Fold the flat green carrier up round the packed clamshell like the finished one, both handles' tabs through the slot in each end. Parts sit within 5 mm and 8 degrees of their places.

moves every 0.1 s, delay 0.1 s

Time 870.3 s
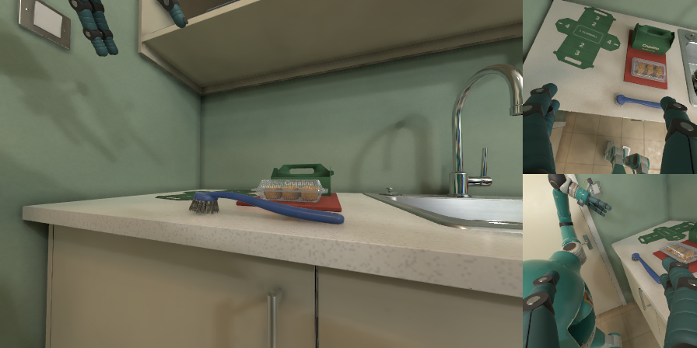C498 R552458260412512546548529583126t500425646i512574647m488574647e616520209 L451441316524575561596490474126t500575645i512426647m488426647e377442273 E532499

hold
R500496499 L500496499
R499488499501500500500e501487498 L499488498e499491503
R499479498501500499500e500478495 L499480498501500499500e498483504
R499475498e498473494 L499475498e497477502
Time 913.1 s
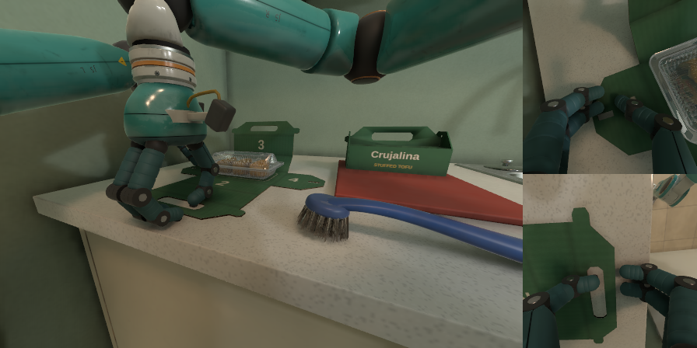C514 R475526301500600500458500409021t500480629i512518630m488518631e544469330 L458519367525581552569523431013t500515645i512485646m488485646e434491265 E469514

Rt500503500i500495500m500495500
Rt500503500i500495500m500495500
Rt500504500i500495500m500495500
Rt500504500i500498500m500495500
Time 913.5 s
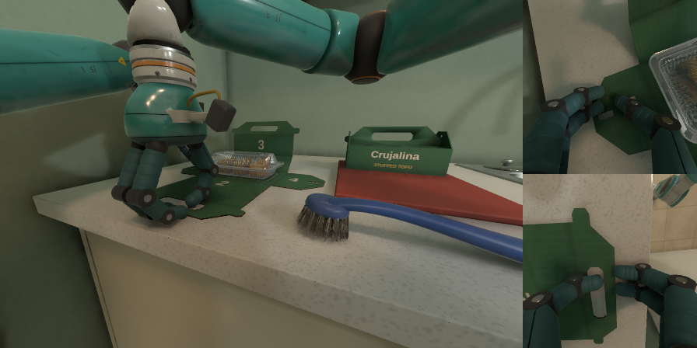C514 R475526301500600500458500409011t500484630i512512630m488512631e544469330 L458519367525581552569523431013t500515645i512485646m488485646e434491265 E469514

Rt500504500i500501500m500500499
Rt500502498i500497498m500497498
Rt500509494i500491495m500491495
Rt500514490i500486492m500486492
Rt500517488i500484491m500484491
hold
Rt500517487
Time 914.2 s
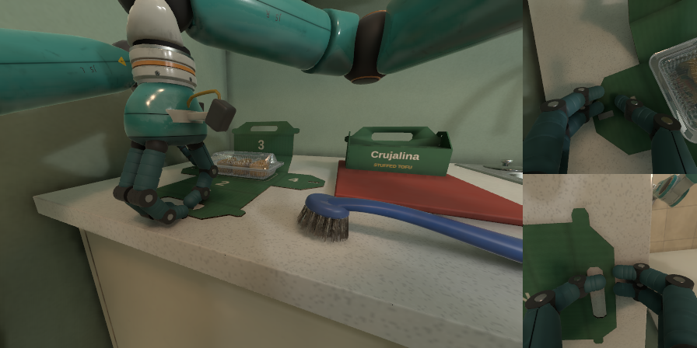C514 R475526301500600500458500409008t500487630i512511631m488511631e544469330 L458519367525581553569523431013t500515645i512485646m488485646e434491265 E469514

R500497502496500502500i500484490m500484490
R500491503492500503500
R501482504488500505500
R502475507486500507500
R504469511490500505500
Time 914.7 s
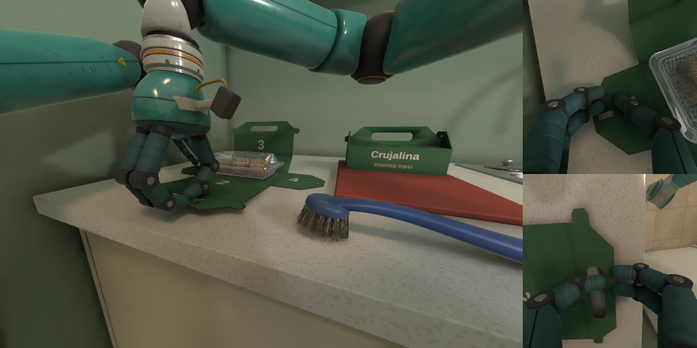C514 R475522301496599490458489410007t500486630i512511631m488511631e549469330 L458519367525581553569523431013t500515645i512485646m488485646e434491265 E469514

R506464515
R508460523
R512460531t500519484i500487493m500486493
R515465538t500520482i500490496m500489496
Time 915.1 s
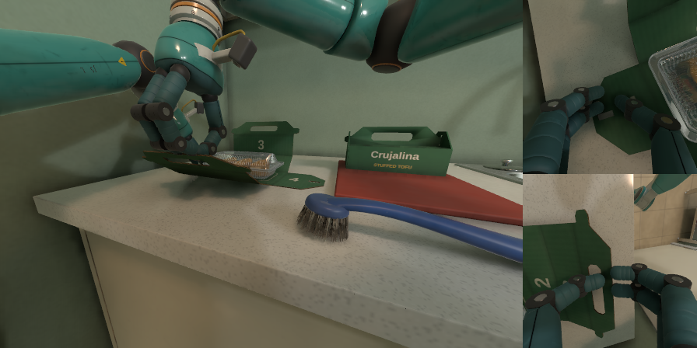C514 R478507306491598481459479411006t500485632i512508628m488508628e555464330 L458519367525581553569523431013t500515645i512485646m488485646e434491265 E469514

R516472540t500521480i500494500m500494500 Lt500513503
R516481538t500522483i500492499m500491499
R514488533t500520485i500494500m500493500
R508494520503500499500t500512488i500502504m500501504 Lt500513504
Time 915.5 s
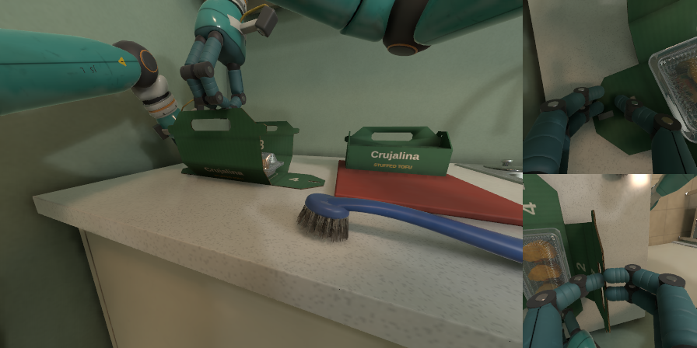C514 R485494322491598481458479412000t500487633i512500623m488501623e561458329 L458519367525581553569523431013t500515644i512485646m488485646e434491265 E469514

R502498508506500497500t500498494i500515507m500515507
R499499501509500495500t500487497i500523508m500523508
R498499498511500495500t500482503e493486498
R499503488512500495500i500513502m500513502e494482497
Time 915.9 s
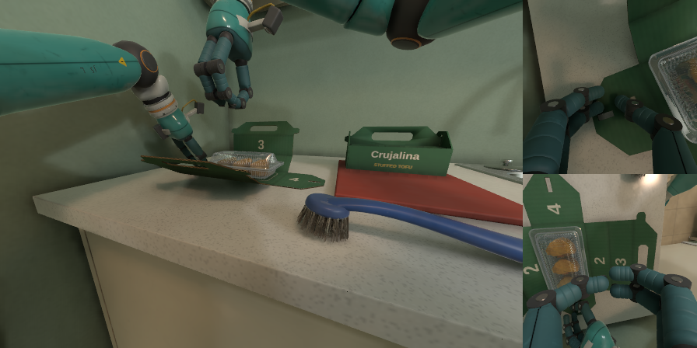C514 R487492327495599489458488410008t500486627i512512629m488512629e561456329 L458519367525581553569523431013t500515644i512485646m488485646e434491265 E469514

R500508477513500494500e492483497
R499513466514500493500t500498500e484487498 Lt500513505
R498515460516500493500e474480495 Lt500513505
R497520460517500492500e465472491
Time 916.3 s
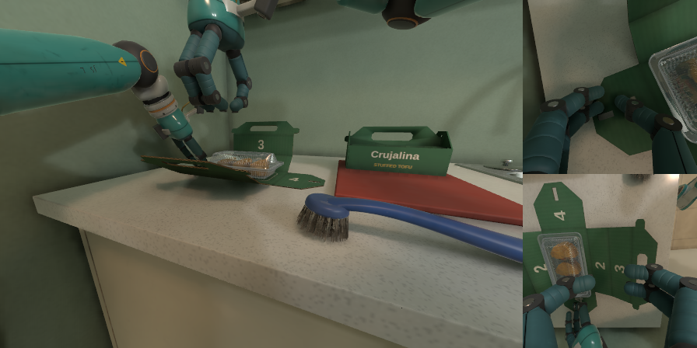C514 R487494318504600509458509410033t500474630i512524631m488524631e557449328 L458519367525581553569523431013t500515644i512485646m488485646e434491265 E469514

R496523464516500492500e457471487
R494525473514501493500e455481487
R493524482511501495500e461493490
R496516491
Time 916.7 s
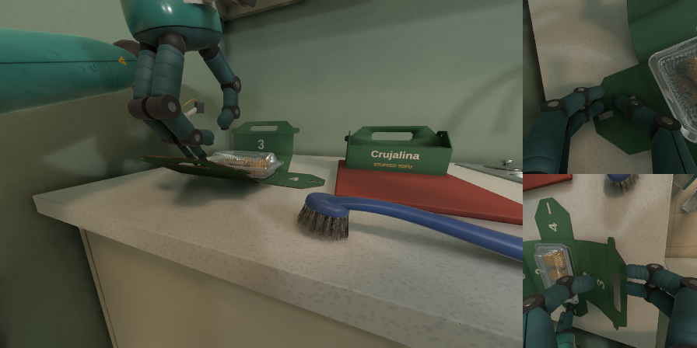C514 R485503303515593533460536416034t500474630i512525631m488524631e539438323 L458518367525581553569523431013t500515645i512485646m488485646e434491265 E469514

hold
hold
hold
R502509507500499500500t500506500i500495500m500495500
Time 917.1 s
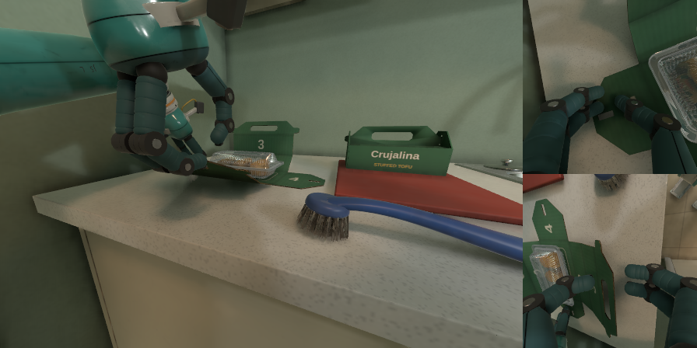C514 R484507300517591537461541418034t500474630i512525631m488524631e533438322 L458518367525581553569523431013t500515645i512485646m488485646e434491265 E469514

R505517512t500507500
R507517515i500495500m500495500
R507510516499499500500i500495500m500494500
R507492517494499502500i500495500m500495500
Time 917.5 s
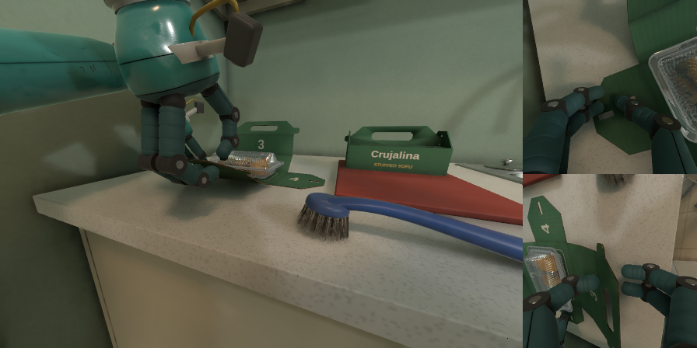C514 R486512304517591537461541417023t500480630i512520631m488520631e536441324 L458518367525581553569523431013t500515645i512485646m488485646e434491265 E469514

R508474520489500505500t500502500i500495500m500494500
R511466527486500507500t500503500i500495500m500494500 Lt500513504
R515468534484500507500t500504500i500495500m500494500
R516476537484500507500t500504500i500495500m500499500
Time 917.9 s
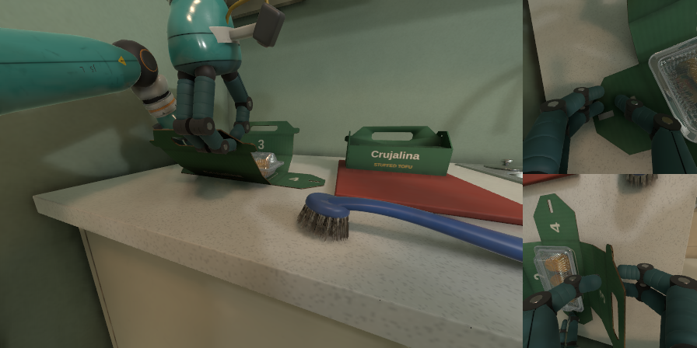C514 R490504312511596524460527412015t500482630i512515631m488514631e553440325 L458518367525581553569523431013t500515645i512485646m488485646e434491265 E469514

R515484535485500506500t500504499i500495499m500501499
R511492527489500505500t500504500i500497500
R507497518493500503500t500504500i500500499
R503500510496500501500t500504500
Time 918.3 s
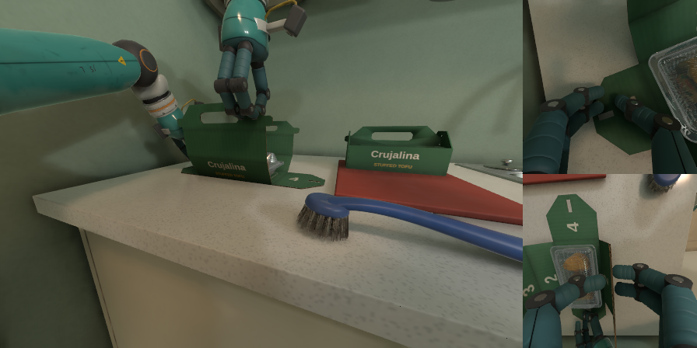C514 R496496325501600503458504409008t500487630i512510631m488513631e570442324 L458518367525581553569523431013t500515645i512485646m488485646e434491265 E469514

Rt500504500
Rt500504500
Rt500504500
Rt500502497i500497498m500497498
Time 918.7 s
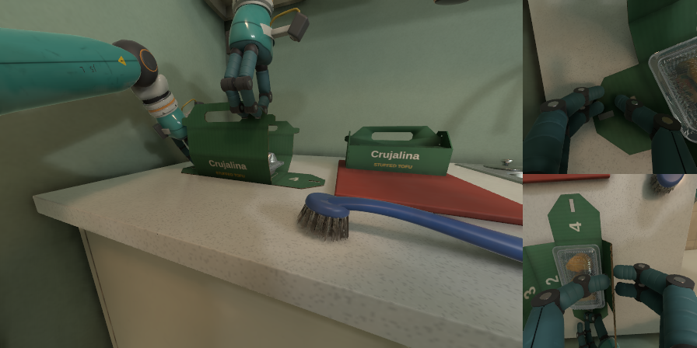C514 R497496327500600500458500409004t500492630i512512631m488513631e572443324 L458518367525581553569523431013t500515645i512485646m488485646e434491265 E469514

Rt500507494i500492496m500492496
Rt500512489i500487492m500487493
R500501502t500512490i500487492
Rt500513491i500486493m500488494 Lt500513503
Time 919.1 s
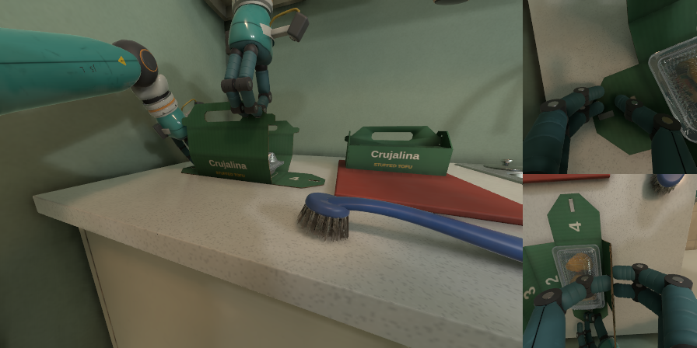C514 R497496327500600500458500409000t500495627i512509629m488510629e572443324 L458518367525581553569523431013t500515645i512485646m488485646e434491265 E469514

hold
hold
Rt500513490i500486492
R502505507
R506510516e506502499
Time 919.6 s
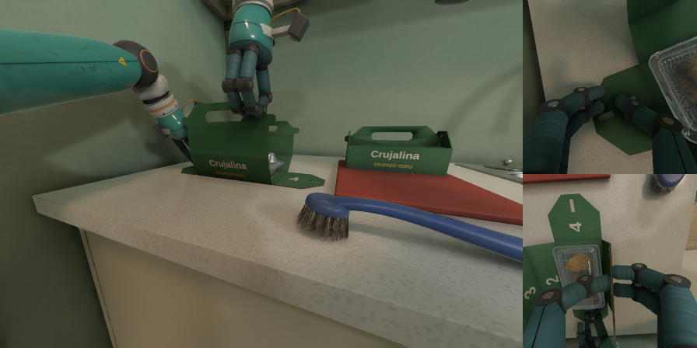C514 R497496327500600500458500409000t500495628i512509630m488509629e572443324 L458519367525581553569523431013t500515644i512485646m488485646e434491265 E469514

R509516523501500499500
R510520525504501498500 Lt500513504
R508521522505500497500 Lt500513505
R506520517505500497500
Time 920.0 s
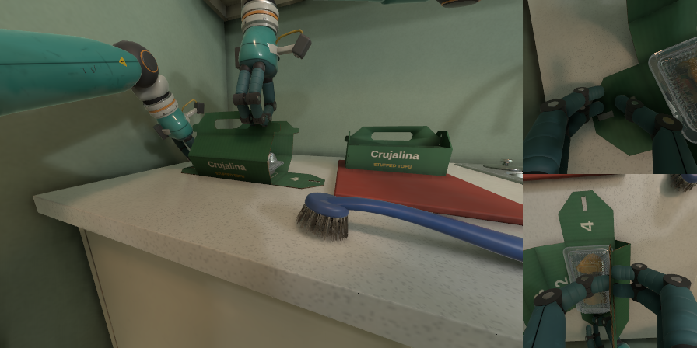C514 R500500335501600502458502409000t500495628i512509630m488509629e574445324 L458519367525581553569523431013t500515644i512485646m488485646e434491265 E469514

R505518514505500498500
R504514513505500498500
R504511513505500498500
R504508513504500498500
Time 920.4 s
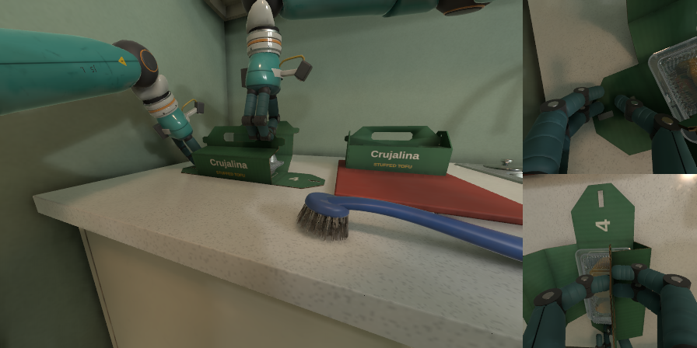C514 R503506340504600509458510410000t500495628i512509630m488509629e575447325 L458518367525581553569523431013t500515645i512485646m488485646e434491265 E469514

R503503509
R499496502500500500500
R496491494500500499500
R493489488503500498500
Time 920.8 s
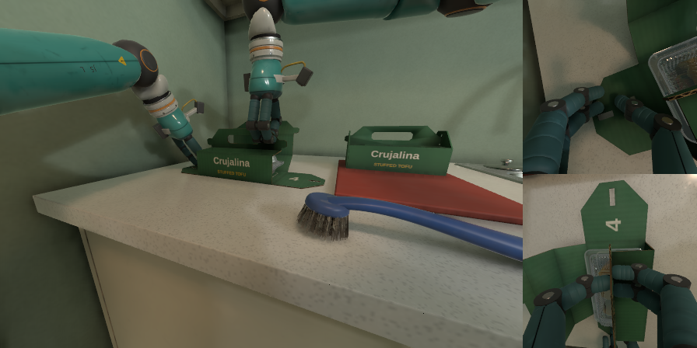C514 R504506343505599512458513410000t500495628i512509630m488509629e575447325 L458518367525581553569523431013t500515645i512485646m488485646e434491265 E469514

R494492489504500498500 Lt500514505
hold
R499501501
hold
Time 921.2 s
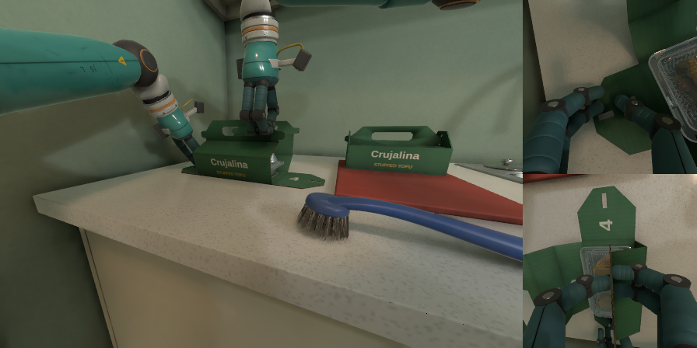C514 R503502339507599516459517411000t500495628i512509630m488509629e573445325 L458518367525581553569523431013t500515645i512485646m488485646e434491265 E469514

hold
Rt500509495i500489495m500492497
Rt500496509i500503509m500505510
Rt500467522i500533520m500534521
Rt500445520i500555517m500555518
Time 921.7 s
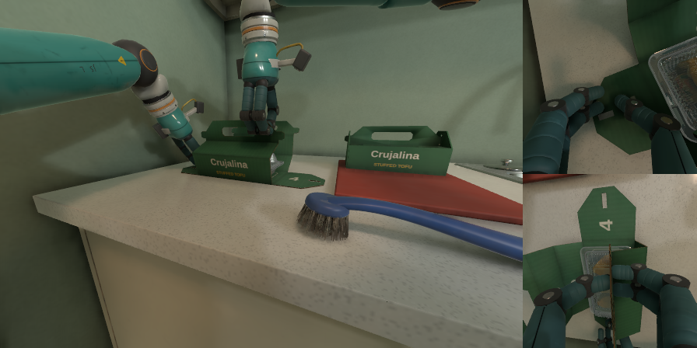C514 R502502339507599516459517411000t500494630i512509632m488509632e573445325 L458518367525581553569523431013t500515645i512485646m488485646e434491265 E469514

Rt500444508i500549509m500552507
Rt500462497i500535498m500534497 Lt500513504
Rt500481495i500519495m500518495
Rt500490496i500512495m500508497
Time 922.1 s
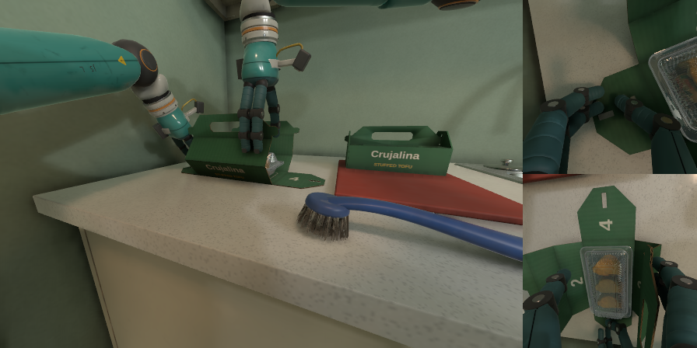C514 R502503339507599515458517411114t500434649i512565650m488567649e573445325 L458518367525581553569523431013t500515645i512485646m488485646e434491265 E469514

Ri500505498m500504498
Ri500501500m500502499
R499497500504500498500t500499500 Lt500513503
R499490499510500496500
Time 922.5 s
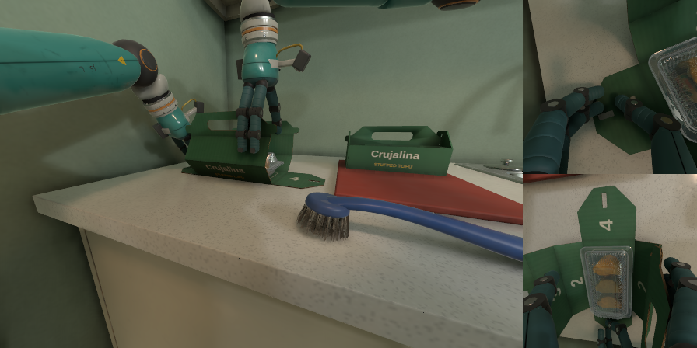C514 R502503339507599516459517411126t500425645i512575646m488575646e573445325 L458518367525581553569523431013t500515645i512485646m488485646e434491265 E469514

R499486499513499494500i500499500
R499486500513499494500m500499501
R500489504512500494500e490488498
R503491510512501495500e492491498
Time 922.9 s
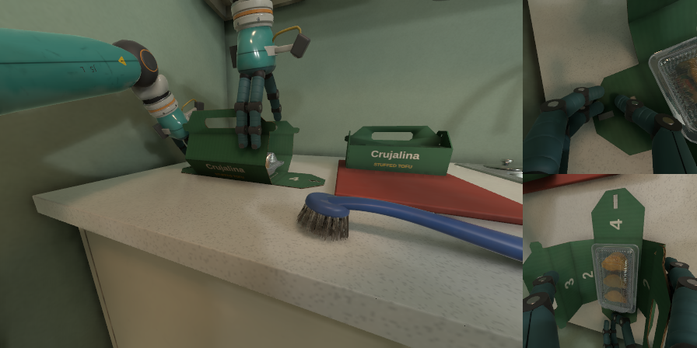C514 R502497338514594532461535415126t500425645i512574647m488576646e569441324 L458518367525581553569523431013t500515644i512485646m488485646e434491265 E469514

R506493516510500495500
R509495521507500496500m500499500
R511496527505500498500
R513498531502500499500 Lt500513505
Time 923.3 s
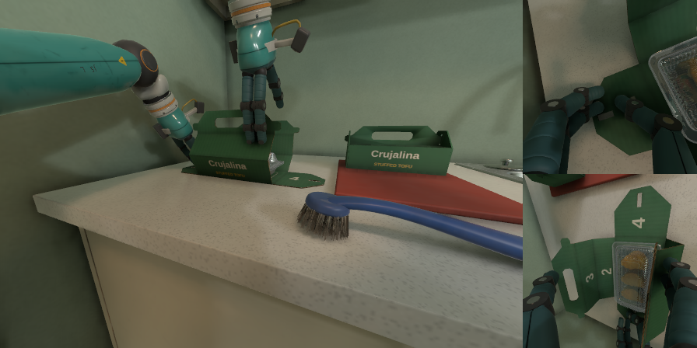C514 R505493344521587545464549421126t500425645i512575646m488575646e568439324 L458518367525581553569523431013t500515644i512485646m488485646e434491265 E469514

R513500530499500500500
R511501526497500501500i500499501
R508502519496500502500
R504503511494500503500i500498501m500498501
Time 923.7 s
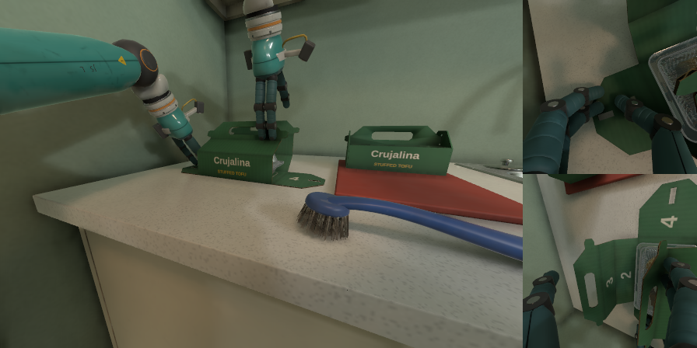C514 R511493356521587545464549421126t500425645i512575646m488575646e573441323 L458518367525581553569523431013t500515645i512485646m488485646e434491265 E469514

R502505507491500504500
R501508507488500506500
R502511508484500507500i500498501m500498501
R502512508481500509500
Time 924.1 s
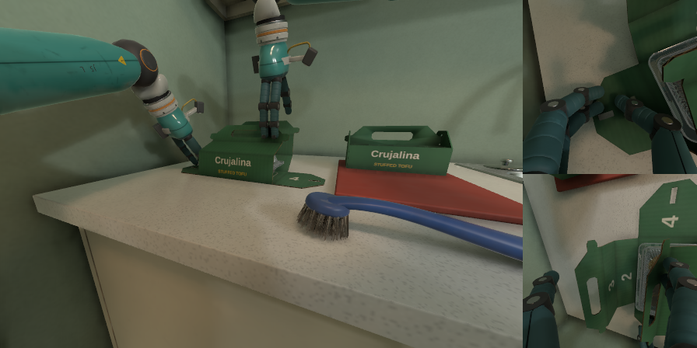C514 R512495359515593533461536415126t500425645i512574647m488574647e576442323 L458518367525581553569523431013t500515645i512485646m488485646e434491265 E469514

R500510503483500508500t500509500i500499500m500499500
R497503494489500505500t500512500i500500499m500501500
R494498488494499502500t500511500m500501500
R493497486496500501500t500508500i500501500e500495498
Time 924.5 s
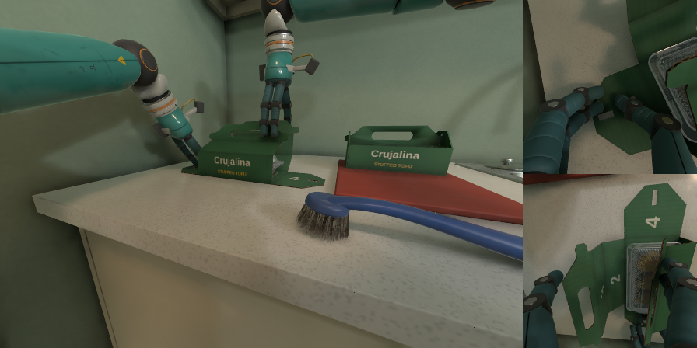C514 R512498359504599510458511410124t500433646i512573647m488574647e577445323 L458518367525581553569523431013t500515645i512485646m488485646e434491265 E469514

R492498485496500501500t500507500
R491499483496500502500t500500501i500498501m500498500
R491501482497500502500t500505502i500487503m500489503
R491500481497500501500t500519503i500477505m500479505
